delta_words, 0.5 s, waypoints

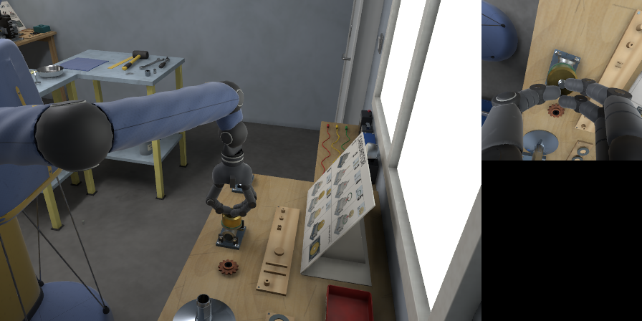R -9 707 926, 0 100 1, 100 0 4, 0, tips 0 -13 159, 15 14 162, -15 6 157. Base. Camera 810, 1 50 87, 100 -2 0

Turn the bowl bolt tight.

R right 1 up 2 near 1 tipaway 0 close 1t500500500i500500500m500500501 B500500500
